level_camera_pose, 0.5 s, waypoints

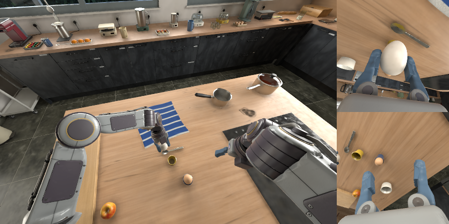R 215 404 102, 0 100 0, 93 0 -36, 72. L -25 585 206, 23 90 -37, 84 0 54, 39. Base. Camera 683, 0 80 59, 100 0 0
R554601276500600500593500464072 L494646302523590463584500554039 B500500500

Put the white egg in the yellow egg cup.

L497644300525588459585500553038
